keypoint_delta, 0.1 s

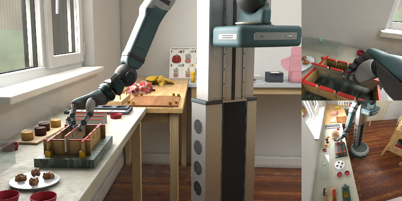R -228 274 1209, -15 79 -59, -98 -5 18, 0, tips 15 40 124, 22 53 126, 5 54 125. Base. Camera 356, 0 16 99, 100 1 0

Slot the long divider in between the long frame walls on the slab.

R501505500t502516494i499489496m499495498
